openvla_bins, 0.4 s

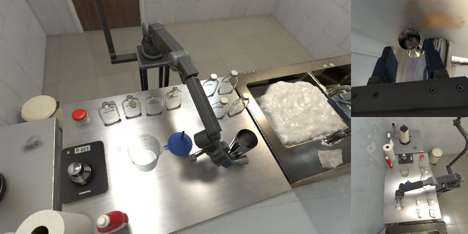R 210 175 757, 61 52 60, -17 -65 74, 45. Camera 770, 9 -51 -86

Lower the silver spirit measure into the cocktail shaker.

135 133 135 128 128 128 122
